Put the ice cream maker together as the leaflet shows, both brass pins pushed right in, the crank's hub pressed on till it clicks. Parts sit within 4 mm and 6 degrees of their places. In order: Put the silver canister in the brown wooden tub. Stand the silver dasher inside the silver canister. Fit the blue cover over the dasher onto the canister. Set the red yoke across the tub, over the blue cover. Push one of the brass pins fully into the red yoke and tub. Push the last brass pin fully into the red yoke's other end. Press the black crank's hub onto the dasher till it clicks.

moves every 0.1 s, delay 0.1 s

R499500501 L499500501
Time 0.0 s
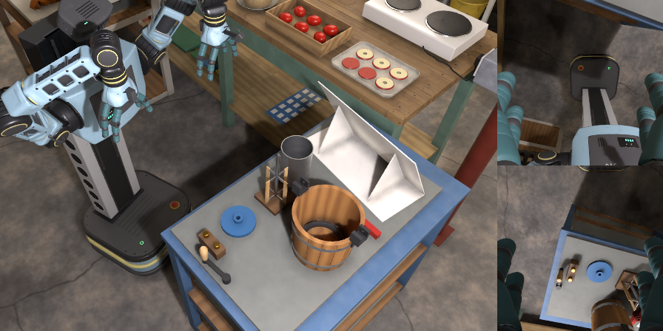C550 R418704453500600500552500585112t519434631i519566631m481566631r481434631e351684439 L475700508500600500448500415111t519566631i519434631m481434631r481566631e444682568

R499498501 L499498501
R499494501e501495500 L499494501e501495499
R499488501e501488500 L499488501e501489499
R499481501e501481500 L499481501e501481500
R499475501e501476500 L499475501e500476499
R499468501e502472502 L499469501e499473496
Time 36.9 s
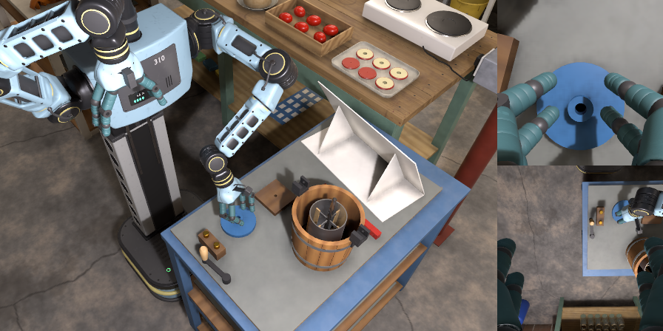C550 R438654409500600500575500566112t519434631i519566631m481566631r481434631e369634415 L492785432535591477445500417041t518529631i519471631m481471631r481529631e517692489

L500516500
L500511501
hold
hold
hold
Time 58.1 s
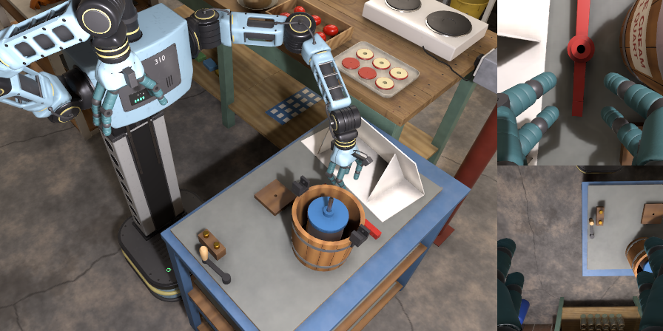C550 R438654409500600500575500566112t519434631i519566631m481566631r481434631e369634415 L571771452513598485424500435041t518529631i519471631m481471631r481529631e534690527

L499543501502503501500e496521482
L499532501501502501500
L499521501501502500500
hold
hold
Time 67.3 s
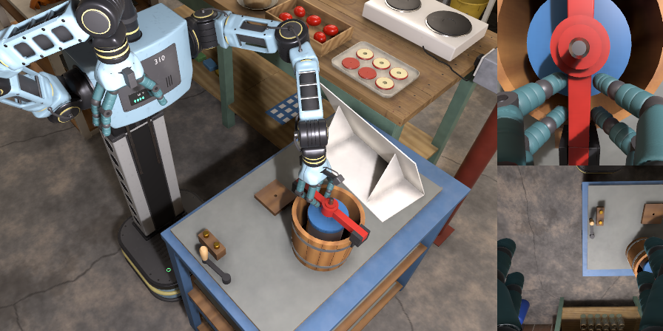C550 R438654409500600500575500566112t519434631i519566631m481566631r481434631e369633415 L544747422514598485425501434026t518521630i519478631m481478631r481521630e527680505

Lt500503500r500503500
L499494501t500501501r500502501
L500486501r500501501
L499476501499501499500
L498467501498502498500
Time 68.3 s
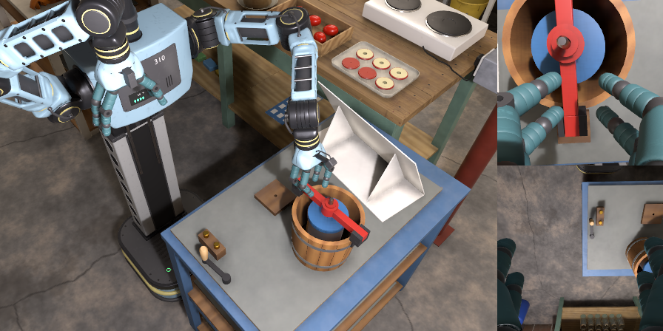C550 R438654409500600500575500566112t519434631i519566631m481566631r481434631e369633415 L538733421519595476420501440032t518524631i519476631m481476631r481524631e528673510

L450513499486516492500
L450520499485517492500
L452524500484518493500
L454526500483518494500
L456528500483518495500
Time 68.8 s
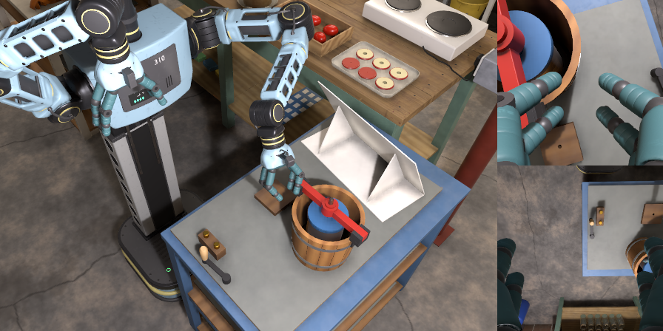C550 R438654409500600500575500566112t519434631i519566631m481566631r481434631e370634415 L517740420522584451408502462032t518524631i519476631m481476631r481524631e530674517

L457528500482518495500
L458529500482518496500
L459529499482518497500
L460529499482519498500
L462527499483517499500e502549510
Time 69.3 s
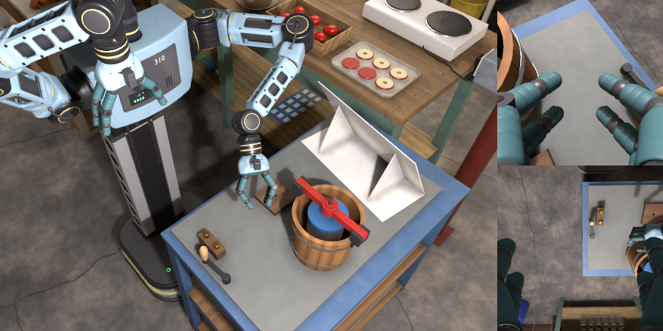C550 R438654409500600500575500566112t519434631i519566631m481566631r481434631e370634415 L500751418511568428401501486032t518524631i519476631m481476631r481524631e532686519

L468522500486514500500e498562517
L472517499488511500500e490583529
L479514500490509500500e477596538
L485515501491508500500e462600543
L485521501489509500500e447596544
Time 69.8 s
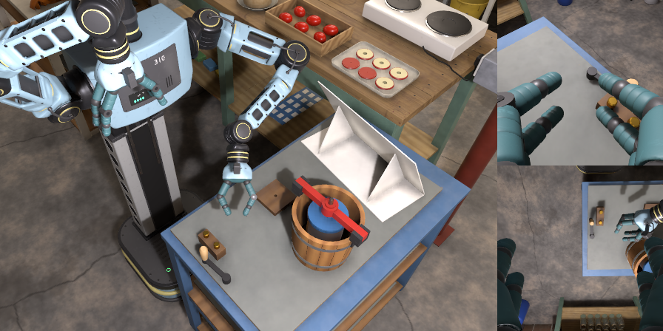C550 R438654409500600500575500566112t519434631i519566631m481566631r481434631e369634415 L487758417496555417400499504032t518524631i519476631m481476631r481524631e527718529

L479528501486511500500e442581539
L472533501483513501500e447560530
L465535500483514502500e457541519
L462533499484513502500e466528509
L463529499486512503500e475519501
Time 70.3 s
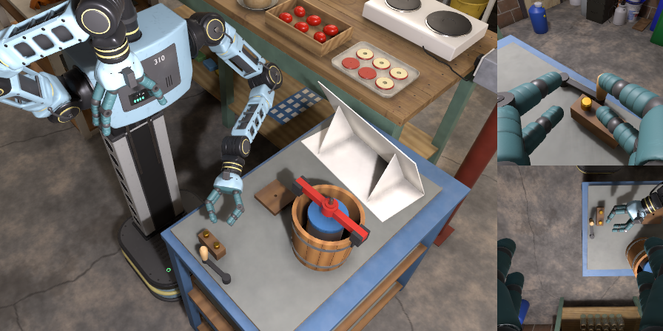C550 R438654409500600500575500566112t519434631i519566631m481566631r481434631e370634415 L475770417479537410403500522032t518524631i519476631m481476631r481524631e508742539

L468522499489510503500e483512496
L475516499492507502500
L484509500495504502500
L491505501
L496501501499501500500
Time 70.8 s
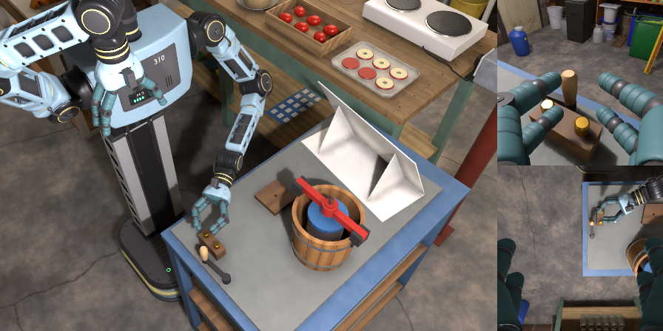C550 R438654409500600500575500566112t519434631i519566631m481566631r481434631e370634415 L465777416469526409405500532032t518524631i519476631m481476631r481524631e503746538

hold
hold
L500506500t500498500i500503500m500503501r500497500
L500512500500501500500t500494498i500510497m500508498r500491497
L500516500t500498500i500502500m500502500r500498500
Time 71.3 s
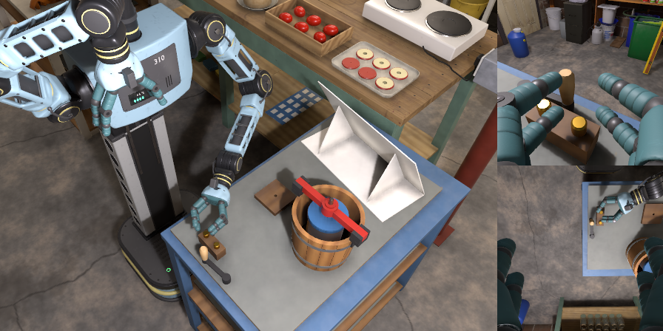C550 R438654409500600500575500566112t519434631i519566631m481566631r481434631e370634415 L465778416469526409405500532027t518522631i519479631m481478631r481522631e503746537

L500515500
L500511500i500497501
hold
hold
hold
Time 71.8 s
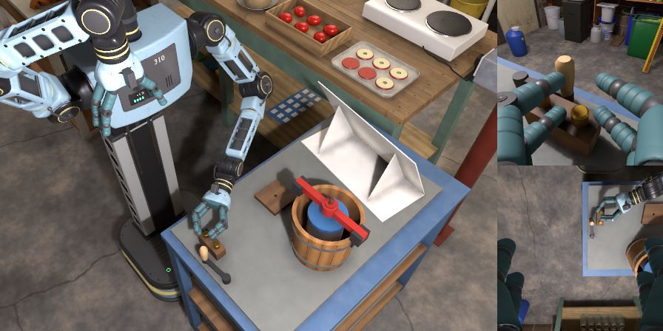C550 R438654409500600500575500566112t519434631i519566631m481566631r481434631e370634415 L465783416468526409406500533027t518522631i519479631m481479631r481521631e503746536

hold
L500499501t500495500i500505500m500504500r500495500
hold
Lt500495500i500505500m500504500r500495500
Lt500495500i500505500m500504500r500495500
Lt500495500i500505500m500504500r500495500
Lt500495500i500505500m500504500r500495500
